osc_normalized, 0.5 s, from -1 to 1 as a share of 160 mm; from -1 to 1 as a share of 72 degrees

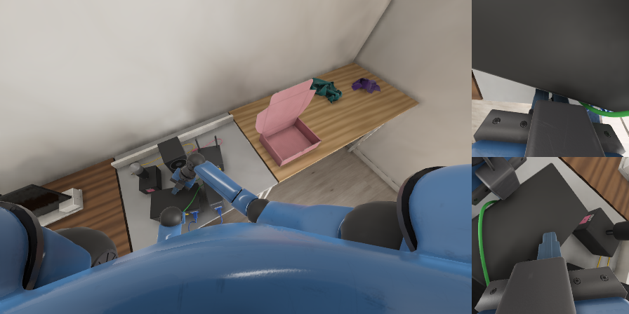R 348 264 124, -25 60 -76, 42 77 47, 0. L 221 279 49, 9 28 -96, 13 -96 -27, 10. Base. Camera 91 -8 860, 49 -4 -87, -8 -100 0

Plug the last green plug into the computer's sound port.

[0.016, 0.000, 0.000, 0.000, 0.000, 0.000, 1.00, -0.047, -0.009, 0.004, 0.000, 0.000, 0.000, 1.00, 0.002, 0.001, -0.001]
